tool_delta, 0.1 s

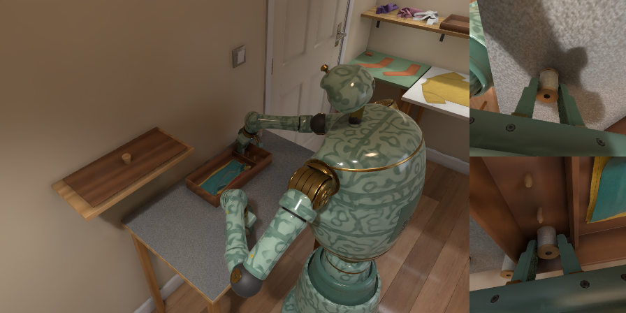R 7 1065 1372, -28 92 26, -67 1 -75, 29. L 20 1072 883, 22 95 22, -74 2 67, 29. Base. Camera 1106, -2 63 78, 100 3 0

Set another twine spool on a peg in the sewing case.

R500500502500500500515 L500500500500500500495 B500500500
